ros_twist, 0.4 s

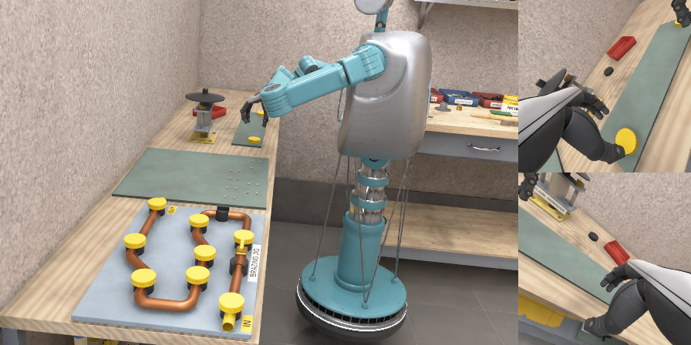R 470 -211 90, 0 0 -100, 100 9 0, 62, tips 16 8 124, 23 86 126, 6 85 125. L 478 68 90, 0 0 -100, -99 15 0, 61, tips 16 -9 125, 24 -85 126, 6 -85 125. Base. Camera -159 1861 634, 30 -88 -37, -93 -35 8

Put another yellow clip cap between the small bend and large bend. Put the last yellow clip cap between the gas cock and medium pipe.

right_twist: {linear: {x: 0.141, y: -0.137, z: 0.000}, angular: {x: 0.00, y: 0.00, z: 0.00}}
right_gripper: {position: 0.062}
right_thumb: {thumb_x: 0.000, thumb_y: 0.000, thumb_z: 0.000}
right_index: {index_x: 0.000, index_y: 0.000, index_z: 0.000}
right_middle: {middle_x: 0.000, middle_y: 0.000, middle_z: 0.000}
left_twist: {linear: {x: -0.007, y: 0.014, z: 0.000}, angular: {x: 0.00, y: 0.00, z: 0.00}}
left_gripper: {position: 0.061}
left_thumb: {thumb_x: 0.000, thumb_y: 0.000, thumb_z: 0.000}
left_index: {index_x: 0.000, index_y: 0.000, index_z: 0.000}
left_middle: {middle_x: 0.000, middle_y: 0.000, middle_z: 0.000}
cmd_vel: {linear: {x: 0.000, y: 0.000}, angular: {z: 0.000}}
